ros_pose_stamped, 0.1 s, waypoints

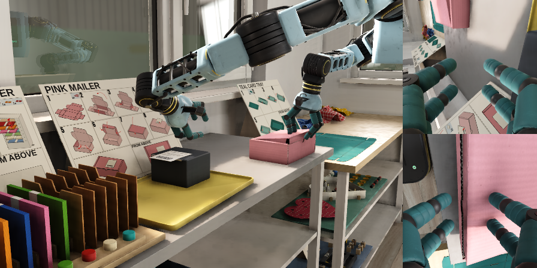R 364 -103 88, 19 0 -98, 98 -2 19, 41, tips 18 -28 130, 19 29 131, -19 29 131, -19 -28 131. L 532 251 145, -1 -87 -50, 1 50 -87, 30, tips 18 23 131, 19 -23 131, -19 -23 131, -19 23 131. Base. Camera -130 1206 344, 55 -81 -19, -83 -56 0
right_pose: {position: {x: 0.3644, y: -0.1032, z: 0.0876}, orientation: {x: 0.711, y: 0.696, z: 0.067, w: 0.068}}
right_gripper: {position: 0.0413}
right_thumb: {thumb_x: 0.0184, thumb_y: -0.0282, thumb_z: 0.1305}
right_index: {index_x: 0.0186, index_y: 0.0292, index_z: 0.1309}
right_middle: {middle_x: -0.0186, middle_y: 0.0292, middle_z: 0.1308}
right_ring: {ring_x: -0.0186, ring_y: -0.0281, ring_z: 0.1305}
left_pose: {position: {x: 0.5322, y: 0.2505, z: 0.1450}, orientation: {x: -0.005, y: -0.866, z: 0.500, w: 0.003}}
left_gripper: {position: 0.0299}
left_thumb: {thumb_x: 0.0185, thumb_y: 0.0232, thumb_z: 0.1311}
left_index: {index_x: 0.0186, index_y: -0.0230, index_z: 0.1311}
left_middle: {middle_x: -0.0186, middle_y: -0.0231, middle_z: 0.1310}
left_ring: {ring_x: -0.0186, ring_y: 0.0232, ring_z: 0.1314}
base: {forward: 0.0000, left: 0.0000, turn_left: 0.000}

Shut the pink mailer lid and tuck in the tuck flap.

right_pose: {position: {x: 0.3640, y: -0.1030, z: 0.0771}, orientation: {x: 0.712, y: 0.698, z: 0.056, w: 0.057}}
right_gripper: {position: 0.0476}
right_thumb: {thumb_x: 0.0184, thumb_y: -0.0299, thumb_z: 0.1312}
right_index: {index_x: 0.0186, index_y: 0.0342, index_z: 0.1309}
right_middle: {middle_x: -0.0186, middle_y: 0.0328, middle_z: 0.1309}
right_ring: {ring_x: -0.0186, ring_y: -0.0304, ring_z: 0.1315}
left_pose: {position: {x: 0.5324, y: 0.2505, z: 0.1448}, orientation: {x: -0.005, y: -0.866, z: 0.500, w: 0.004}}
left_gripper: {position: 0.0308}
left_thumb: {thumb_x: 0.0185, thumb_y: 0.0240, thumb_z: 0.1312}
left_index: {index_x: 0.0186, index_y: -0.0236, index_z: 0.1312}
left_middle: {middle_x: -0.0186, middle_y: -0.0228, middle_z: 0.1309}
left_ring: {ring_x: -0.0186, ring_y: 0.0227, ring_z: 0.1316}
base: {forward: 0.0000, left: -0.0001, turn_left: 0.000}
